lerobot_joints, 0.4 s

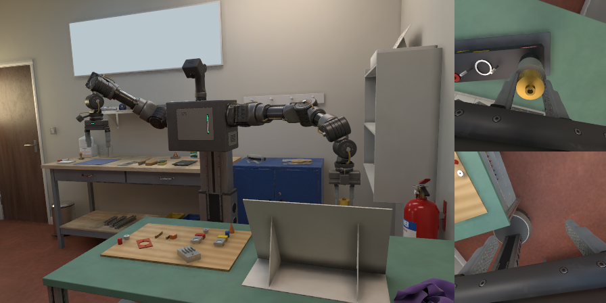R joints 140 46 -130 115 -76 29 151, 454 -365 390, 0 0 -100, 0 -100 0, 110. L joints 103 70 -132 47 -70 23 76, 396 769 174, 0 0 -100, -11 99 0, 39. Torso joints 875. Base. Camera 1714 855 557, -91 -39 -14, -39 92 -4
{"right_j1.pos": 140.3, "right_j2.pos": 46.1, "right_j3.pos": -130.1, "right_j4.pos": 115.5, "right_j5.pos": -75.5, "right_j6.pos": 29.1, "right_j7.pos": 151.1, "right_grip.pos": 100, "left_j1.pos": 102.6, "left_j2.pos": 69.9, "left_j3.pos": -131.5, "left_j4.pos": 46.8, "left_j5.pos": -70.3, "left_j6.pos": 23.0, "left_j7.pos": 75.8, "left_grip.pos": 36, "t1.pos": 874.7, "forward.pos": 0.0, "left.pos": 0.0, "turn_left.pos": 0.0}

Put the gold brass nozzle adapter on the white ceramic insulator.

{"right_j1.pos": 140.3, "right_j2.pos": 46.1, "right_j3.pos": -130.1, "right_j4.pos": 115.4, "right_j5.pos": -75.5, "right_j6.pos": 29.2, "right_j7.pos": 151.0, "right_grip.pos": 100, "left_j1.pos": 101.4, "left_j2.pos": 70.1, "left_j3.pos": -129.3, "left_j4.pos": 46.2, "left_j5.pos": -71.1, "left_j6.pos": 22.3, "left_j7.pos": 18.9, "left_grip.pos": 27, "t1.pos": 874.1, "forward.pos": 0.0, "left.pos": 0.0, "turn_left.pos": 0.0}
